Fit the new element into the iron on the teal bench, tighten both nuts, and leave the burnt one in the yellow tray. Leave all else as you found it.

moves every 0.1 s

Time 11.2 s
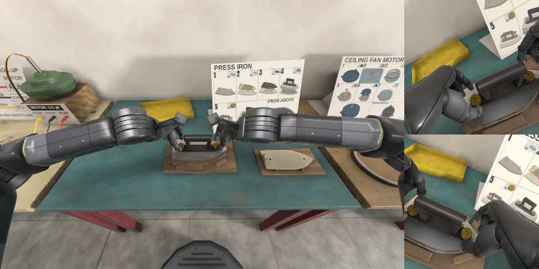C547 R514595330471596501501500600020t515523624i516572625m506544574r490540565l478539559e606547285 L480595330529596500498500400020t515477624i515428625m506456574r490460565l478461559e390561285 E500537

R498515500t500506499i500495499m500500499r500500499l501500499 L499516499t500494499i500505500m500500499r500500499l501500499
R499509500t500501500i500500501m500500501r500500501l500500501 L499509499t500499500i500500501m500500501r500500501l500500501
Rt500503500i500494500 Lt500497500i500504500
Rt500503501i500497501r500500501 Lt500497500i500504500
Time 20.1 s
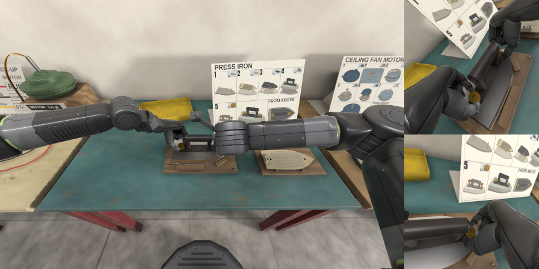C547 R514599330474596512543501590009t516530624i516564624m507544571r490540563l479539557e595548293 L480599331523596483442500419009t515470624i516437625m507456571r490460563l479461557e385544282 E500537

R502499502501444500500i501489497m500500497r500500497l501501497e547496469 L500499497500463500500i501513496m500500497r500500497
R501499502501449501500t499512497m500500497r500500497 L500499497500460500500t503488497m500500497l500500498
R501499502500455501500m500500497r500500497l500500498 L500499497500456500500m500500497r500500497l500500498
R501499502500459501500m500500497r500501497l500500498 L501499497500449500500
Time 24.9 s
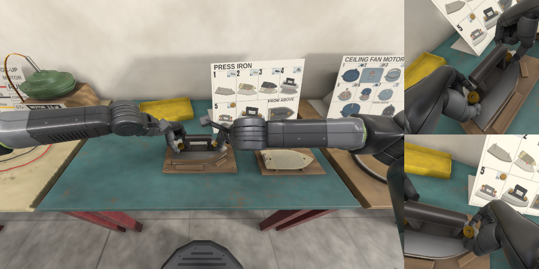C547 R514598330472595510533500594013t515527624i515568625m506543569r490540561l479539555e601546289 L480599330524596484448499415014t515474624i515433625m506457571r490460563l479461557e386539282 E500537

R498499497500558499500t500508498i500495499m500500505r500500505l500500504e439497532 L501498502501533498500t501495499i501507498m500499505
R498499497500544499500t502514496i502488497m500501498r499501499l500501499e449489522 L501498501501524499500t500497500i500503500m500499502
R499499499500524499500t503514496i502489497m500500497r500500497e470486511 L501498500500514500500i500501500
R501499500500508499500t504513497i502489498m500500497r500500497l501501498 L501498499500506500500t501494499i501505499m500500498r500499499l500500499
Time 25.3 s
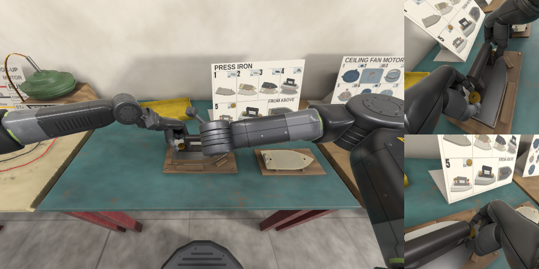C547 R514598330480595522575500567010t512530623i516565624m507544570r490540562l479540556e583543298 L480598331519596478426500433011t515472624i515435625m506456574r490460566l479461559e387542284 E500537

R501499500i501489497m500500497r500500497l501501498 Lt501489497i502511497m500500497r500500497l501500497
Ri501490497m500500497l500500498 L501499499t501489496i502512496m500500497
R500499500499500500500m500500497r500500497l500500498 Lt501488497i502513496m500500497r500500497l501499497
Lm500500497r500500497
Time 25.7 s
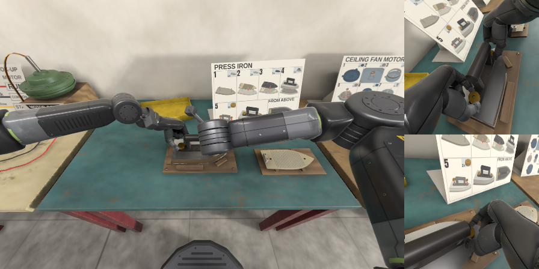C547 R514598330481596522575500566010t512529624i516564625m507544566r490540559l479541553e582542298 L480598331519596478425500434009t515470624i516437625m506456570r491460562l479460555e387543284 E500537

Rt505514496m500500497r500501498l500501498 Lm500500497l500500498
Lt501488497m500500497r500500497l500500498
L502499499
Rm500501499r500501499l500501499 Lm500500497r499499497l500499498
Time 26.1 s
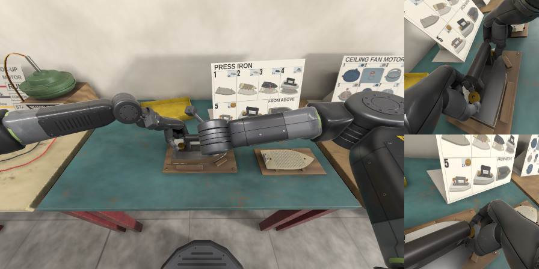C547 R514598330481596522575500566010t513530624i516564625m507544563r490541557l478541552e582542299 L480598331519596478425500434009t515471624i516437625m507456566r491460559l479460553e387543284 E500537

hold
Lm500500497
Rt505513497r499501499 Lm500499498r500499499l500499499
hold
R501499500500493500500 L501499498500496500500
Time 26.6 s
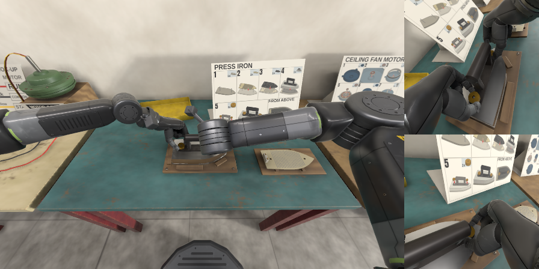C547 R514598330481596522575500566010t513530624i516564625m507545563r490542556l478542551e582542299 L480598331519596478425500434010t515471624i516437625m507455563r490459557l478459551e387543284 E500537

R502499501499472500500 L501498497500485500500i501512497r500499499
R503499501499453501500 L500499495500474500500
R503499501499443501500 L500499495500467501500
R501499501500443500500 L500499495500465501500
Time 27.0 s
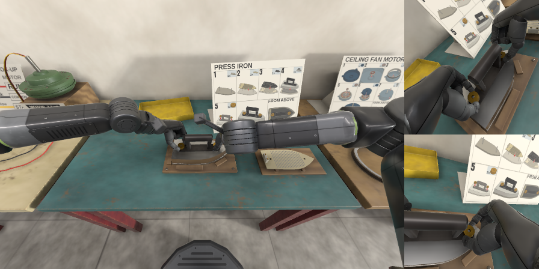C547 R515598330472596508531501595009t517530624i515565624m507545563r490543556l478542551e598542290 L480598330525596484449499414009t513469624i515436625m507455563r490458556l478458551e386538282 E500537

R500499501500448500500t499513496i502488497e536498474 L500500496500461500500t505489497r500499500
R500499501500454501500e522491481 L500500496500458500500
R499498501500459502500 L500499496501453500500t505491497i502512496
R499498501500463502500 L501499495501450500500
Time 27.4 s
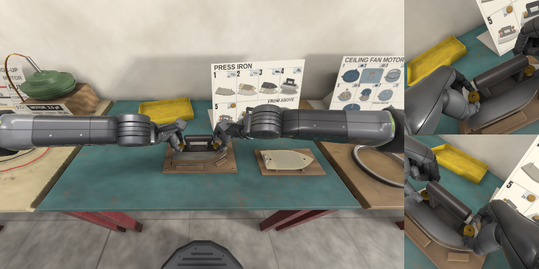C547 R515599330474596489465501594009t516531624i516566625m507545563r490543556l478542551e609540282 L480598330529596501505499400009t515469624i515435625m507455563r490457556l478458551e391538287 E500537

R499498501500465502500 L502499495500446500500
R499498501500467501500t499506499i501491498 L503499496500443500500t502491498i501514496e560503536
R499498500501475501500t499503499i500496499 L503498496500454501500t501496499i501507498e551502527
R499498499501485501500t500501500i500501500 L502498497500474501500t499500500i501500500
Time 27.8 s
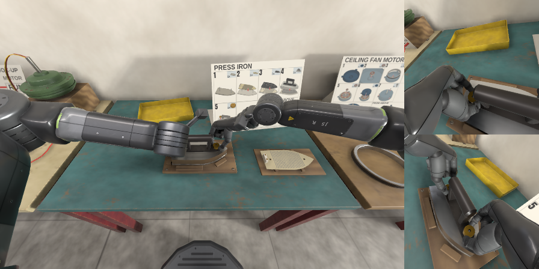C547 R514599330480596479428500570010t516530624i515566625m507545563r490543556l478542551e608542283 L480599330522595520570500428009t515469623i515435625m507455563r490457556l478458551e410539298 E500537

R500499498500501500500t500500499 L500499498500504501500t500501500i500499500
R500499498500518500500t500499500i500502500 L498499500500534500500t501502500i500499500
R500499497500529499500i500501500 L497499501500551500500t501503500i500499500e447499471
R500499497500532499500e504496497 L497499501500555500500
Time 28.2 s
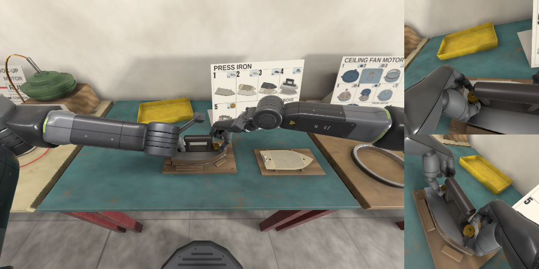C547 R514598330476596482442500581013t515529624i515569625m507545563r490543556l478542551e609539282 L480599330526596512543500410013t515471623i515431626m507455563r490457556l478458551e401539294 E500537

R501500497500535500500e500510501 L499499501500554500500
R501499498500541500500e495517507 L500499502500551499500i501502499
R500498498500547500500 L500498502500547499500e479494480
R499498498501551500500 L499498502500540499500i500501500
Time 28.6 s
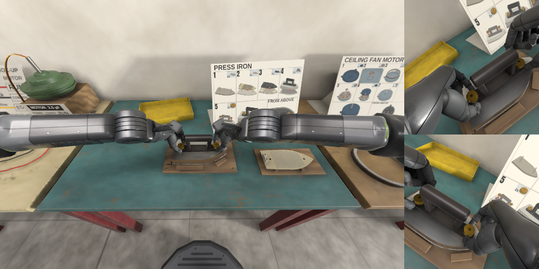C547 R515598330471596497494501600013t515529624i515569625m507545563r490543556l478542551e606544285 L480599329527596491472499404014t515472623i516431625m507455563r490457556l478458551e387538283 E500537

R499498497501554500500t500501500i500498500m500499512r500498510l501497508 L500497502501535499500t500500501i499499500m500501511r500503510l501503508
R498499496500556499500t500499500i500496500 L500498502501533499500t500498501i499498500
R498499497500553499500e441495528 L501498502501529499500
R498499497500536499500i500498500e458490517 L501499501500520499500t500498500i500504500r500500502
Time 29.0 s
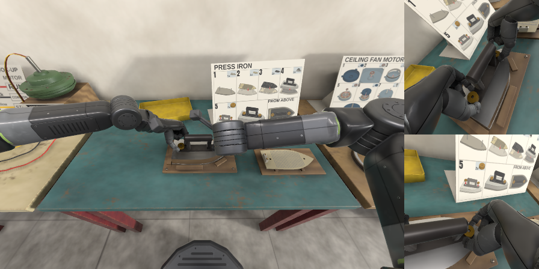C547 R514598330477595519565501576012t515528624i515566625m507543574r490540565l479539559e587544297 L480598330521596480432500427014t515471624i515430625m507456573r490460566l479461559e387539283 E500537

R500499498500511499500t500505499i500497499m499500500 L501499499500508499500t500494498i501510498m500500498r500499498l500499499
R502500499499480499500t501511498i501492498m500500497r500500497l500500498 L501499498500491500500t501489496i502514497m500500497r500500497l500500497
R503500501499456500500t501513497i501489497 L501499498500476501500t501489497i502511497m500500497r500500497l501500497
R504499501500445500500i502489497m500500497r500500497l501500497 L500498497500468501500t501488497i501511497m500500497r500500497l501499497
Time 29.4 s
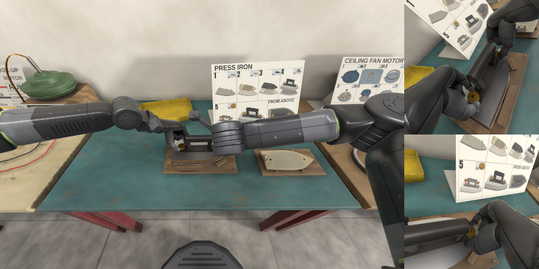C546 R514599330474596514550501586009t516531624i515565625m507544572r490540564l478539558e592542294 L481599330523596481438499422009t515469623i516435624m507456571r490460563l479461557e387538283 E500537

R503499501501445500500t500512496i502488496m500500497r500500497 L500499497500467500500m500500497r500500497l501499498
R501499501500450500500t499512496m500500497l501501498 L500499497500464500500t503489497i501512497m500500497r500500497l500500498
R500499501500455500500t498513496i502487496m500500497r500500497l500501498 L500499497500461500500m500500497r500500497l500500498
R500499501500459501500t498512497m500500497l500500498 L500499497501455500500
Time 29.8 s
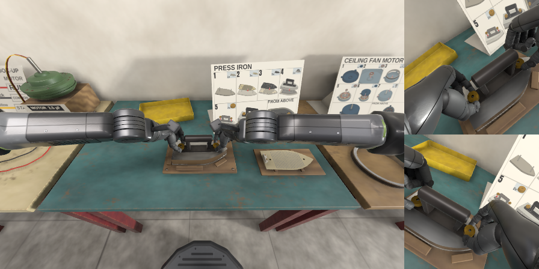C546 R514599330472596494482501598008t517532624i515565625m507544568r490540560l479540555e607542284 L480599330529596494484499401008t515469624i516435625m507456567r491460559l479460554e388537284 E500537

R500499501500462501500m500500497r500501497l500500498 L500499496501450501500m500500497r500499498l500499498e536500529
R500498501500464501500 L501499496500444501500e551496536
R500498501500466501500m500500497r500501498l500501498 L502499496500442501500e561497537
R499498501500472502500t500506498i501492498m500500499r500500499l500500499 L502498496500451501500t501494498i501507498e553500528
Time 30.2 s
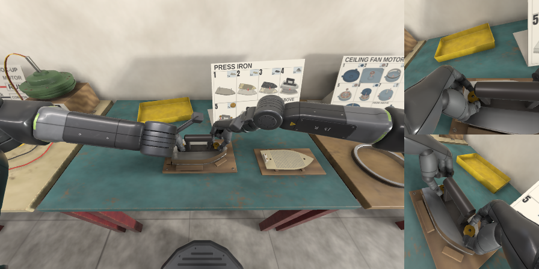C547 R514598330478596481436501577008t516532624i516565625m507544565r490541558l478540552e609542282 L480598330525595516556500417008t515469624i516435625m507456564r491459558l479460552e406536296 E500537

R499499500500483501500t500501500i500499500m500500501r500499501l500500501 L501498496500471501500t500499500i500501500m500500501l500500501
R499499499501498501500t500499500i500501500 L500499498499498501500t500501500i500499500r500500501
R500499498500515500500t499499500i500502500r500500501 L498500499499529500500t500502500i500499500
R500499497500527500500t499498500i500502500 L497499500500549500500i500499500e449500473
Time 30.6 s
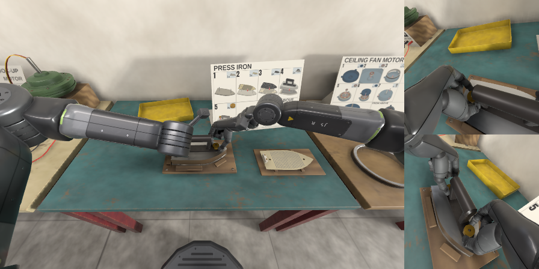C547 R514599331478596480432500573011t516530624i516568625m507544566r490540559l478540553e608543282 L480599330523596518562500422011t515470624i515432625m507456565r491459558l479460553e408537297 E500537

R500499497500532499500e503494497 L497499501500555500500
R500499497500534500500t500499500e499504501 L499499501500554500500
R501499498500540500500e495513506 L500499502500552500500
R500500497500545500500 L500499502500548500500e477495479
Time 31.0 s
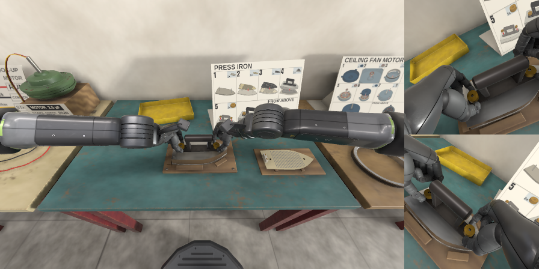C547 R515599330472596492474501597013t516529624i516569625m507544566r490541559l478540553e609543283 L480599330528596497492499400013t515471624i515431625m507456565r491459559l479460553e390537285 E500537

R500498498500549500500 L500497502500541499500
R499498498501551500500t499501500i499500500m500500508r500499507l501499506 L500497502501535498500t500500501m499500509r499501506l500501506
R498499497500554500500t499502500i499496500 L500498502501533498500t500499500i500503499r499501507l500501507
R497499496500556499500t499500500e440498531 L500499502500531499500t501495499i501507499m500500505r500500504l500501504
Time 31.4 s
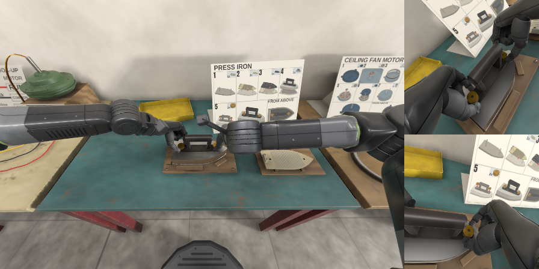C547 R515598330472595513543501590012t514528624i515568625m507543572r490540564l479539558e595545293 L480599330523596483442499418012t515471624i516432625m506457572r490460564l478461558e386536282 E500537

R498499497500542499500i500496500e451492522 L501498501500524499500t501489497i501512497m500500497r500499498l500500498
R499498498500522498500t501503499 L501498500501513499500t501487496i501512496m500500497r500500497l501499497
Rt501509498i501493498m500500498r500501499l500500499e489493503 L501498499501505500500i501511497m500500497r500500497e502501502
Rt502514496i502488496m500500497r500500497l500500497 Lt500487496m500500497r500500497l501499498
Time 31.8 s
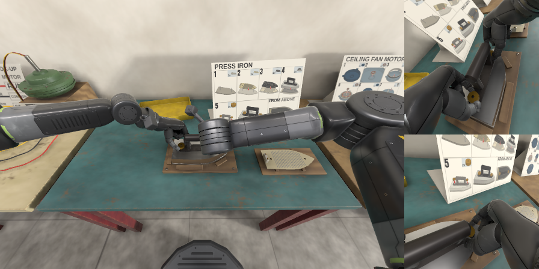C547 R514598329481596522575500566010t515530624i515565625m507544573r490540565l479539559e582542298 L480598330520596478425500434009t516469624i515436624m506456570r490460562l479460556e388539283 E500537

R501499499500500500500i502487496m500500497 L501498499i502511497m500500497l500500498
Rt502514496m500500497r500500497l501500497 Lt499487497m500500497r500499497l500500498
Rm500500497r500500497
Rm500500497r500500497l501501498 Lm500500497r500499498l500499498
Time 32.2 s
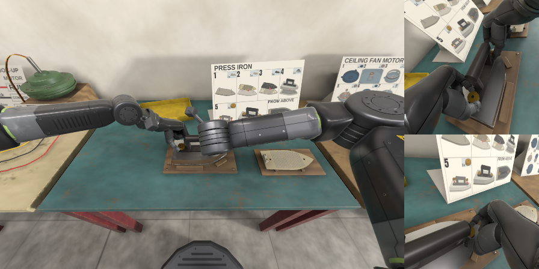C547 R514599330481596522575500566009t515531624i515564625m507544569r490540561l479539555e582542299 L480599330520596478425500434009t516469624i516436625m506456566r490459558l479460553e388539284 E500537

Rm500500497r500500497l500500498
R502498499
Rm500500497r500501498l500500498 Lm500499499r500499498l500499499
hold
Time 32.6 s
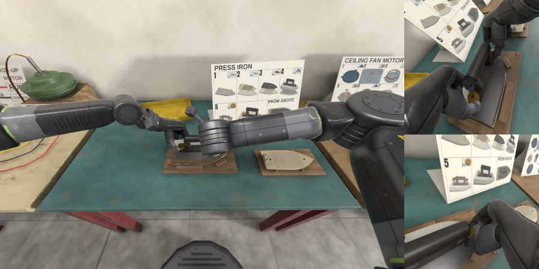C547 R515599330481596522575500566009t515530624i515564625m507544566r490540558l479540553e582542298 L480599330520596478425500433009t516469624i516436625m506456564r490458557l478458552e388539284 E500537

hold
R503499500500477500500t501514496m500501498r499501499l500501499 L501498498500488500500
R503499500500454500500 L500499497500476501500
R504498500500445501500 L500499497500469501500e499487496
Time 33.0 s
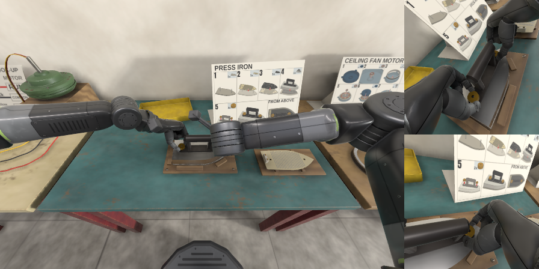C547 R515599330475596515552500586009t516531624i515564625m507545563r490541557l478541552e592541294 L481599330522596482437500422009t515469624i516435625m506455563r490458556l478458551e388535282 E500537

R502498501500447501500r500501499l500501499 L500499497500468500500
R501499501500451501500 L500499497500465500500
R500499501500455501500e527497479 L500499497500462500500
R500499500500459501500e515491486 L500499497500458500500
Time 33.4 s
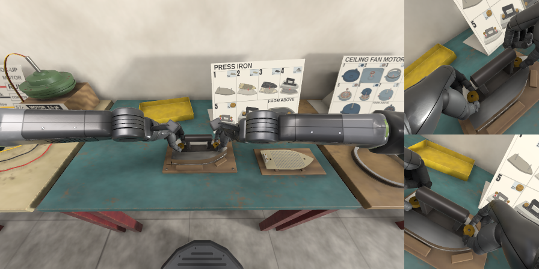C547 R515598330472596495485501599008t517532624i515565625m507545563r490542556l478542551e607541283 L480598329528596494481500402008t514468624i516434625m506455563r490458556l478458551e388534283 E500537

R500498500500462501500t498512496i502486496r500501499 L500499497500452500500t502490496i501514496r499499500
R500498500501465501500 L500499497500447500500e545498532
R499498500501467501500 L501499496500444500500
R499498500500470501500t499508498i502490498 L501499496500446501500t501492498i501509498e557499531
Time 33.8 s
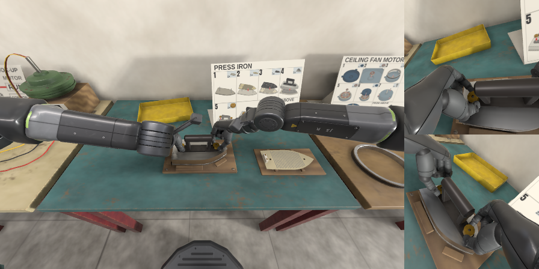C547 R515598330478596482439500579008t516532624i515566625m507545563r490543556l478542551e609540282 L480598330526596514550499413009t515469623i515435625m506455563r490457556l478458551e405534295 E500537

R499498499500479501500t500502499i501497499 L501499496500464501500t500497500i501502500e540499519
R500498499500492501500t500499500i500501500 L500498497500489501500t499500500i500499500
R499498498500510500500t500499500i500501500 L498499499500521500500t500501500i500499500
R500499497500524500500t500498500i500501500 L497499501499544500500t500502500i500499500e451499476
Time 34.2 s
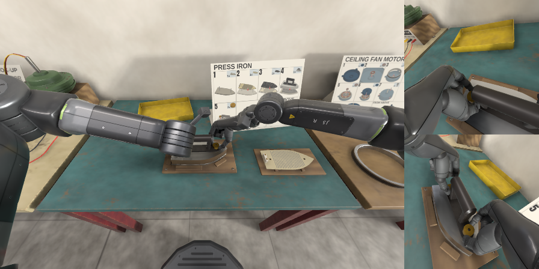C547 R514598330479596479430500571011t516531624i515568625m507545563r490543556l478542551e608541282 L480598329522596519566500425011t514469624i515432625m506455563r490457556l478458551e410533297 E500537

R500499497500530500500t500498500i500501500e502488496 L496499501500554500500
R500500497499532500500e500502500 L498498501500553500500
R500501497499537499500e498516505 L500500502500551500500
R501499498500543500500i500499499 L501499503500549499500i500500499e472497476
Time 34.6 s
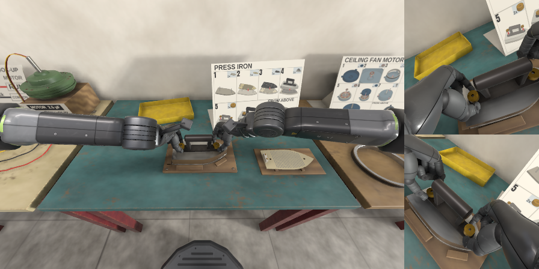C547 R515598330473596490468501595013t516529624i515570625m507545563r490543556l478542551e609541282 L481599330528596499499499400013t514471624i515431626m506455563r490457556l478458551e392534286 E500537

R500498498501547500500 L500498502500544498500t500502500m500500502r500501501l500501501e486490484
R499498497501548500500t500497500m500499502r500499502l500499501 L499497502501537498500t501503500m500501504r500501502
R498498497500550500500t499501501i500497501m499499512r500497510l501497509 L500496502501532499500t501498501i500502501m500501511r500502510l501503508
R498500497500554499500i500498501m499499511r500498510 L501498502501531499500e498518503
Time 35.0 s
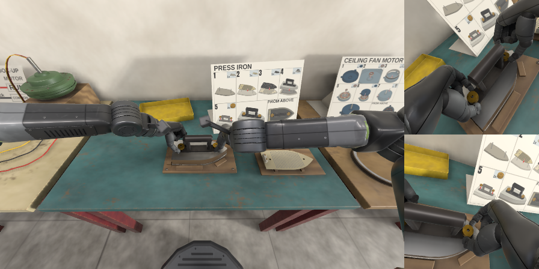C546 R515598330471595510535501594013t515528624i515569625m507543567r490541559l478540553e598543291 L480599330523596484446499416014t515473624i515431625m506457569r490459560l478460554e388532283 E500537

R498499497500550499500i500497500e444497527 L501498502501528499500t500497500i499503500
R498499497500532499500t501503499e461492516 L500499501500519499500i500502499
R500499499500508499500t501507498i501494499m500500499r500500499l500501499 L501498500500506499500t500493498i501505499m500500499r500500499l500500499
R503500500499478499500t502511497i502490498m500500497r500500497l501500497 L501498498500489500500t500488497i501509498m500500497r500500497l501500497
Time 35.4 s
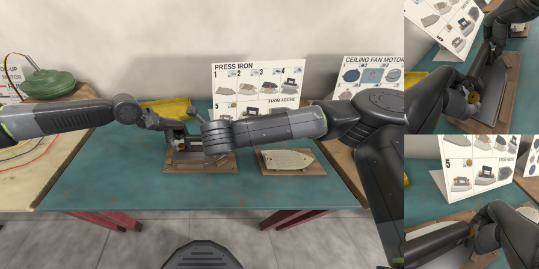C547 R515598329479595522572500569010t514530624i515566625m506543574r490540566l479539559e584540298 L481598330520595478426500433010t515471625i516435625m506457574r490459566l478461559e388537283 E500537

R504499501499456499500t502514496i502487496m500500497l501500497 L501498497501476501500t501485496i502512497e497486494
R503498501500448500500m500500497r500500497l501500497 L501498497501470501500m500500497r500500497l501499497
R502499501500447500500t500515496m500500497r500500497 L500499497500468500500t503486496i502513496m500500497r500500497
R501499501500450500500i501488497m500500497l500500498 L500499497500465500500i501513496m500500497l501500498
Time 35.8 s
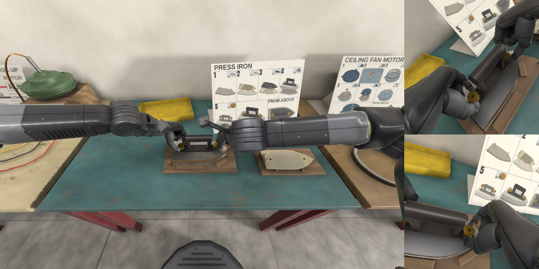C547 R515598330472596504515501599008t516531624i516565625m506543569r490540562l479539556e602540288 L480598330526596487457499410008t514469624i516435625m507456570r490459562l479460556e387533282 E500537

R501499501500455501500t499513496m500500497r500500497l500500498 L500499497500462500500m500500497r500500497l500500498
R500499501500459501500m500500497l500500498 L501499497501456500500m500500497l500500498
R500499501500462501500 L501499497501450500500
R500499501500464501500t499511496m500500497r500501498l500501498 L502498497500445500500m500500497r500499497l500499498e548497534
